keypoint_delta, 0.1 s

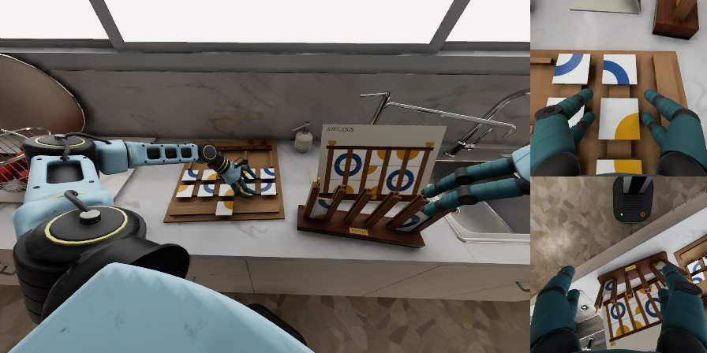R 306 225 117, 0 100 0, -85 0 52, 112, tips 19 -66 131, 19 66 131, -19 66 131, -19 -66 131. L -60 561 442, 62 79 2, 3 0 -100, 67, tips 18 41 131, 19 -41 131, -19 -42 131, -19 41 131. Base. Head 32 49. Camera 1532, 0 75 66, 100 0 0

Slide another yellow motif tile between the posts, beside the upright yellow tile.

R500500500i500500500m500500500 L500509499498502505498501496t500500500m500501500r500500500 B500500500
